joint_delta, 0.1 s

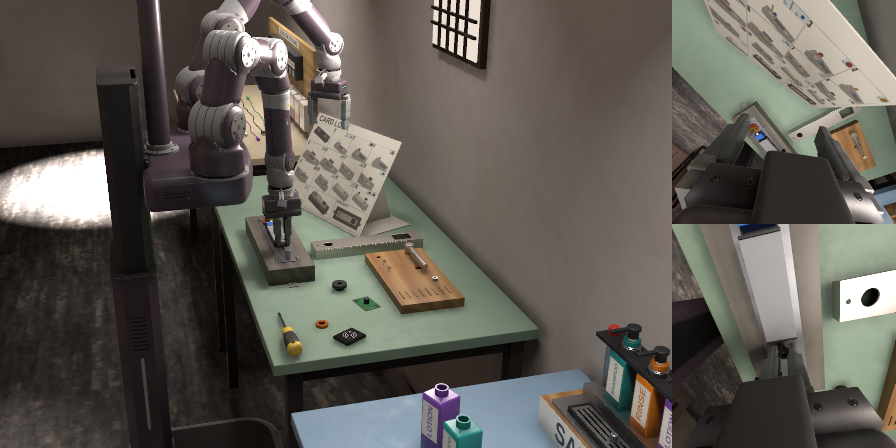R joints -50 23 68 85 -2 4 -38, 239 23 77, 1 0 -100, 100 0 1, 14. L joints 15 27 3 109 0 42 32, 433 289 314, -1 -1 -100, 73 -68 0, 94. Torso joints 855. Base. Camera -131 -1965 938, 23 90 -38, 97 -25 0

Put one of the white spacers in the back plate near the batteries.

R501513501491505496495486 B500500500
